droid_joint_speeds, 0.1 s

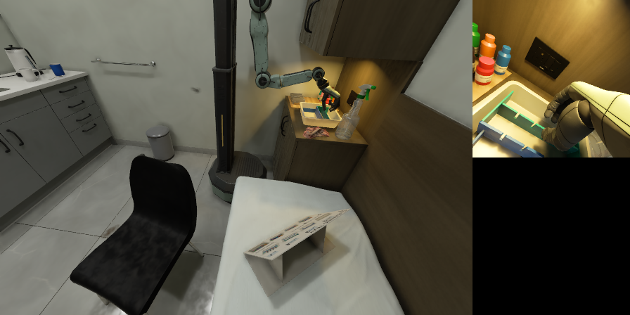R joints 2 4 104 -1 -66 2, 619 -7 906, 7 0 -100, 99 -8 7, 20, tips 19 36 148, 31 75 150, 9 75 150, -14 49 73. Torso joints 752. Base. Camera 164 -1278 1375, -11 78 -62, 99 17 3

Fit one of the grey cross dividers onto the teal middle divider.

[-0.13, -0.05, 0.33, 0.31, -0.37, -0.45, 0.80, 0.000, 0.000, 0.000, 0.000, 0.000, 0.000, 0.000, 0.000, 0.000, 0.000, 0.000, 0.000, 0.000, 0.000, 0.000, 0.00]
